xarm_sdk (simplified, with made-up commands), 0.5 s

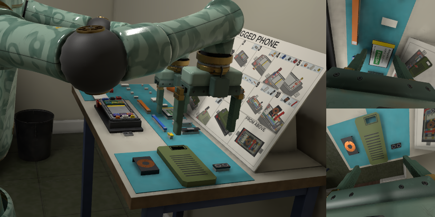R 529 -386 110, 1 0 -100, 100 1 1, 110. L 600 -39 21, 0 0 -100, 100 2 0, 68. Base. Camera 167 -1055 403, 35 88 -33, 94 -34 10
right.set_servo_cartesian([528.9, -385.8, 110.3, 179.7, 0.1, 90.3])
right.set_gripper_position(850)
left.set_servo_cartesian([599.7, -39.5, 20.9, -179.8, 0.1, 90.9])
left.set_gripper_position(527)
base.move(0.0, 0.0, 0.0)

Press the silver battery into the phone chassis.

right.set_servo_cartesian([528.7, -385.8, 110.3, 179.7, 0.1, 90.3])
left.set_servo_cartesian([599.6, -39.8, 20.9, -180.2, 0.1, 90.9])
left.set_gripper_position(316)
base.move(0.0, -0.1, 0.0)
